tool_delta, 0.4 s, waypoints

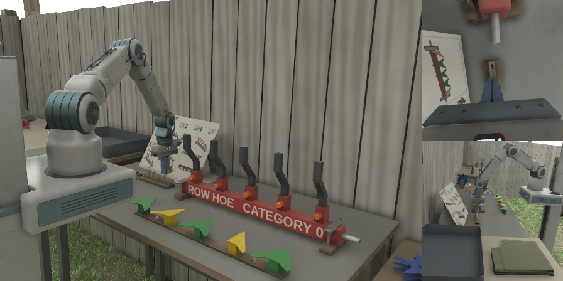R -190 484 1543, -1 100 0, -66 -1 -75, 2. Base. Camera 552, 0 22 98, 100 -2 0

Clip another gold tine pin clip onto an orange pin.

R500500489500500500499 B500500500
